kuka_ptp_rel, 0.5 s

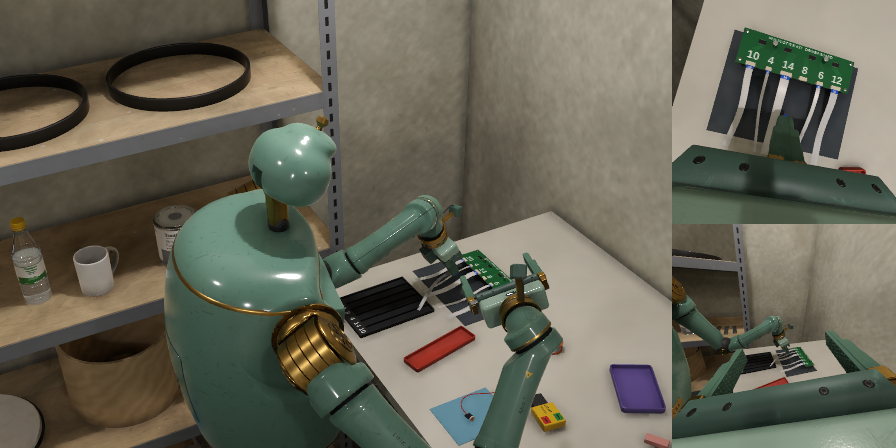R joints 42 46 -18 120 -81 64 -70, 428 -110 1237, 15 99 -7, 95 -12 29, 110. L joints 26 14 -1 103 51 -121 -124, 532 324 920, 42 8 -90, 21 -98 1, 0. Torso joints 369. Camera -173 -1283 2191, 21 81 -54, 96 -27 -4

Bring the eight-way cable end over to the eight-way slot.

R: PTP_REL {A1 -0.04, A2 -0.02, A3 -0.01, A4 -0.04, A5 0.01, A6 0.01, A7 -0.07}
L: PTP_REL {A1 -9.53, A2 4.49, A3 -6.22, A4 2.17, A5 -21.54, A6 37.08, A7 -9.19}
